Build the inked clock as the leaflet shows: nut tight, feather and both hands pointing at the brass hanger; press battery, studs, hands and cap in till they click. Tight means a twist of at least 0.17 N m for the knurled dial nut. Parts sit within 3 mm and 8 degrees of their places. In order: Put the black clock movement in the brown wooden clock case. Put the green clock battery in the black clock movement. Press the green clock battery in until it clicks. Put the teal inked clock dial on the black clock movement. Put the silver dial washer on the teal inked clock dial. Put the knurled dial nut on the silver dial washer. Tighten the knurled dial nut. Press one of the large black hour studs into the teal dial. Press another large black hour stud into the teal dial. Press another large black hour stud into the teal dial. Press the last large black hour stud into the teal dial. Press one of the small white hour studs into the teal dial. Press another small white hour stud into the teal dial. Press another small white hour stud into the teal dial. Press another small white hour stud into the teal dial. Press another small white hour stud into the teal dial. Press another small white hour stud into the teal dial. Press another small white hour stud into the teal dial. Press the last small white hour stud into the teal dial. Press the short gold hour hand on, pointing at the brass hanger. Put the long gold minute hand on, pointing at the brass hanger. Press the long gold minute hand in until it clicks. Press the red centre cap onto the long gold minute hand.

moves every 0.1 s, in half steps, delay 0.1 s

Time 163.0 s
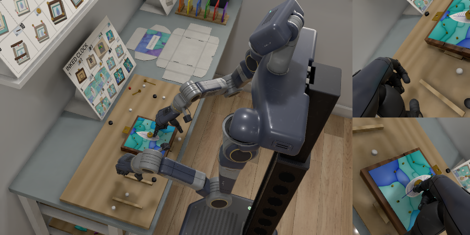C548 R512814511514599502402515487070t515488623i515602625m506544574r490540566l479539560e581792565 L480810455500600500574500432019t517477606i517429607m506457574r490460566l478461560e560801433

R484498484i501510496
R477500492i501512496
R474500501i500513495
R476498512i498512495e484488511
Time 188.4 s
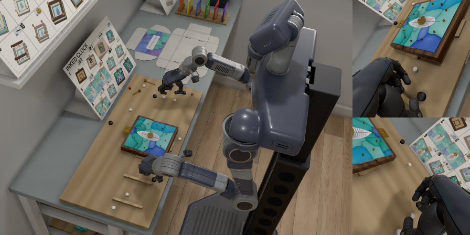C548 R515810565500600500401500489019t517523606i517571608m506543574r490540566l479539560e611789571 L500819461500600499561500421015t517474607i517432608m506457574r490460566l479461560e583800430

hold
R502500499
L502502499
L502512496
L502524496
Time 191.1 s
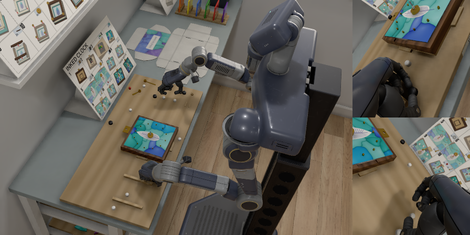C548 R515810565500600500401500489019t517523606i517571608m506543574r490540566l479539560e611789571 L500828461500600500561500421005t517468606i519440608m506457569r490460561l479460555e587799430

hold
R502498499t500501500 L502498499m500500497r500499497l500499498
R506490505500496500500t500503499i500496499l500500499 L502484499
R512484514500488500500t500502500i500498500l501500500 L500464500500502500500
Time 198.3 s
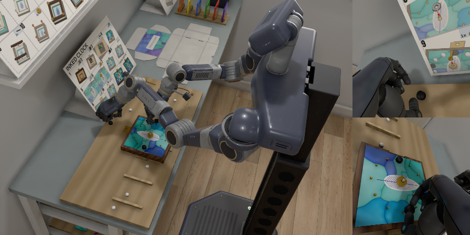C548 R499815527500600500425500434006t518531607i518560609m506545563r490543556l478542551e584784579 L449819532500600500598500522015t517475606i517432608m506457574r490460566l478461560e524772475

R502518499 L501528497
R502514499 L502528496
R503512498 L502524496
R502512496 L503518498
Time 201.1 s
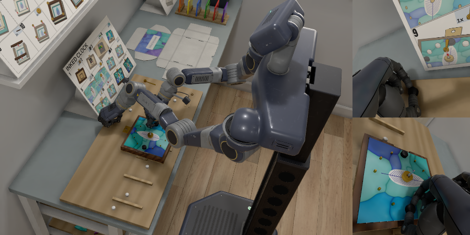C548 R499821527499600500426499433006t518531606i518560607m506545563r490543556l478542551e586786577 L449828532500600500598500522005t518468606i519440608m506456570r490459562l479460556e524772475

R502502499t500498500i500501500 L501492497
R502502499t500497500i500503500 L501476497
R502498499t500495502i500504500 L505456497
R502494499t499494501i499507500m500499503r500499502l500499501 L512440492
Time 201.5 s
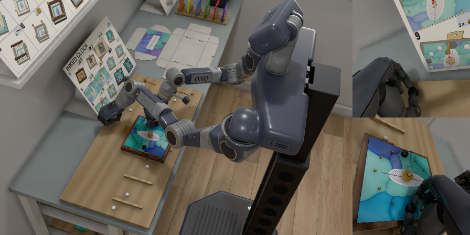C548 R499821527500600500426500432009t518529606i518562607m506545563r490543556l478542551e586786577 L449824532501600500598499522005t518468607i518440608m506456570r490459562l478460556e524772475

R502484499t499497500m500499506r500497503l501498505 L530444480t500495497i501507497m500500498r500499498l501500499
R502472499500498500500t499499499m500500506r500499505l500499504e487484516 L552458466
R500466517500494500500m500500506r500499503l501498504 L572474457t501493497i502509496m500500497r500499498l500499498
R499470547500490500500m500500505r500500502l500499504 L582490450r500499498
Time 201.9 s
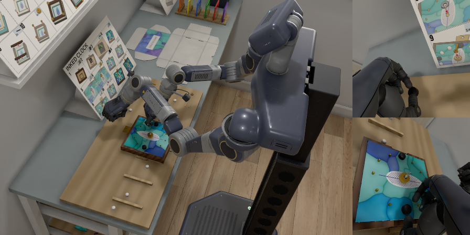C548 R499817528500600500427500432016t517525607i517569608m506544569r490541560l478540555e585784579 L457814527500600500598500522005t518468607i518440609m506456568r490458560l479460555e528778471

R496482576500486500500m500500504r500500502l501499504 L582500450t501492496i502510495m500500497r500499498l500499498
R496492593500482500500r500500502 L576502455t500492496r500499497l500499498
R493498599500480500500r500500502 L559502466i501509495m500499498
R495498601500480500500m500500501r500500502 L540504477t500493496i501508496m500499498
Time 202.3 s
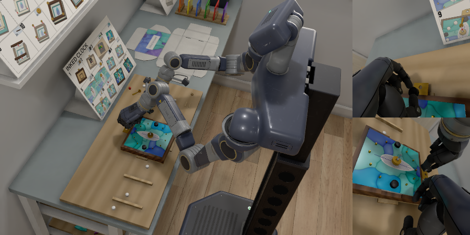C548 R498814546499600500436500423016t517525607i517569608m506544574r490541563l479539559e586779585 L474813517500600500598500522005t518468607i519441609m506456565r490457557l478458552e538790461

R493500599502480499500r500500502 L523504487l500500499
R495500598502480499500r500500502e481462525 L510502493t500494496i502507496
R497504590500482500500e479464522
R496512578500484500500r500499501 L501500497t500494497r500500499
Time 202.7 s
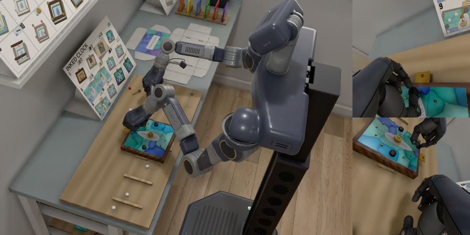C548 R497814568500600500448500415016t517525607i517569608m506544574r490541565l479539559e584772590 L478814515500600500598500522005t518468607i519440609m506455563r490457556l478458551e542792458

R498520553501488502500
R499526523 Li500507496
R501520504
R501508497502500499500
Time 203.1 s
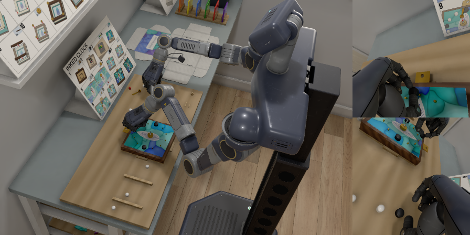C548 R496819578499600499454499411016t517525607i517569608m506544574r490540566l479539559e581769591 L478814515501600500598499522005t518468607i518441608m506455563r490457556l478458551e542792458

R502502496
hold
hold
hold
R502510499 L502508499
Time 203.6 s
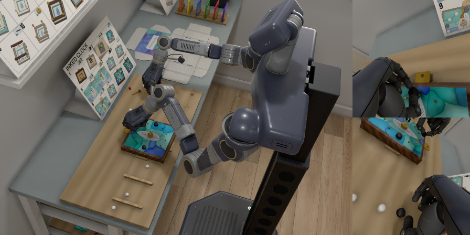C548 R496819578500600500454500411016t517525607i517569608m506544574r490540566l479539559e580770591 L478814515501600500598499522006t518468607i518441608m506455563r490457556l478458551e542792458

R501524497 L502518499
R502530496 L502520496
R501528497 L502516496
R502524499 L501512497
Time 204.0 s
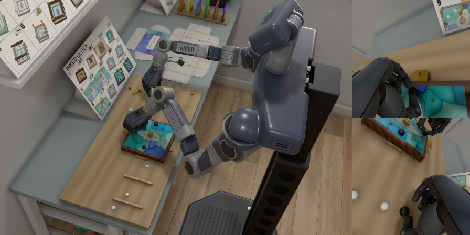C548 R496824578500600500454500411016t517525607i517569608m506544574r490540566l479539559e580771590 L478817515501600500598499522006t518468607i518441608m506455563r490457556l478458551e542793457

R503518498 L502510499
R502510496 L502506499
R501502497
hold
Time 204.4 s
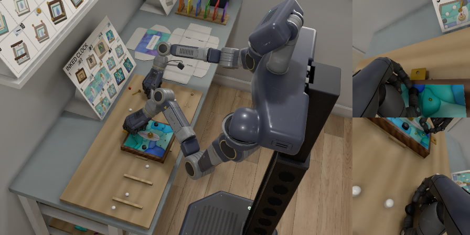C548 R496828578500600500454500411016t517525607i517569608m506544574r490540566l479539559e580773589 L478819515500600500598500522006t518468607i518440608m506455563r490457556l478458551e543793457

L501502497
Rt500504500i500496500 Lt500492496i502509496
Rt500505500i501490500 L501506497t500490494i502511494
Ri500495500 L501508497t500489494
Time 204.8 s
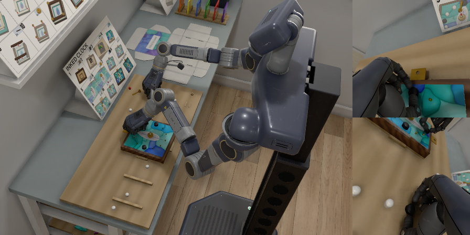C548 R496828578500600500454500411015t517526607i517568608m506544574r490540566l479539559e580773589 L478819515500600500598500522006t518468607i518440608m506455563r490457556l478458551e543793457

Ri501495500 L502512496
Rt500502500i500497500 L502516496
L502518496
Rt500500499i500498499 L502520496
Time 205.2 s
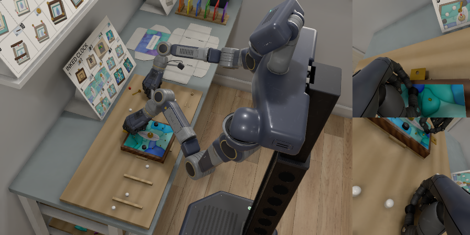C548 R496828578500600500454500411007t517530607i518561608m506544574r490540566l479539559e580773589 L478819515500600500598500522006t518468606i518440608m506455563r490457556l478458551e543793456

Rt501504497i501495497m500500497r500501498l500501498 L502520496
Rt501508496i502492495r500500497l500500497 L501520497
Rm500500497r500500497l501500497
Rt501509496i502489495m500500497r500500497l501500498
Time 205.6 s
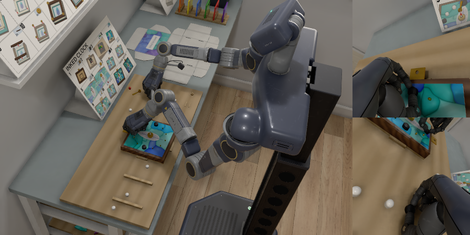C548 R496828578500600500454500411006t518531606i518560608m507544572r490540564l479539557e580773589 L478820515500600501598500522006t518468606i518440607m506455563r490457556l478458551e543793456

Rt501509496m500500497r500500497l501501498
Rm500500497r500500497l500500498
R499490498m500500497r500500497l500500498 L501514497t500495498i501506498
R499472498e504488512 L501506497t501500500i500501500
